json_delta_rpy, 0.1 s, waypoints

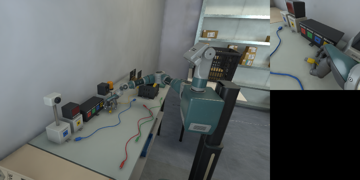R 609 -185 15, -10 48 -87, 98 20 0, 14, tips 17 26 106, 17 68 108, 6 43 74, -10 40 66, -21 39 59. Base. Camera 297 780 630, 12 -91 -39, -99 -15 5

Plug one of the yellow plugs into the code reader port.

{"arm": {"position": {"x": -0.7, "y": 3.2, "z": -7.2}, "rotation": {"roll": -0.2, "pitch": -0.1, "yaw": 0.2}, "thumb": {"thumb_x": -0.1, "thumb_y": -1.1, "thumb_z": -0.3}, "index": {"index_x": -0.2, "index_y": -0.6, "index_z": -0.5}, "middle": {"middle_x": 0.0, "middle_y": 0.1, "middle_z": 0.3}, "ring": {"ring_x": 0.4, "ring_y": 0.2, "ring_z": -0.1}, "little": {"little_x": 0.3, "little_y": 0.0, "little_z": 0.0}}, "base": {"forward": -0.6, "left": -0.3, "turn_left": -0.1}}
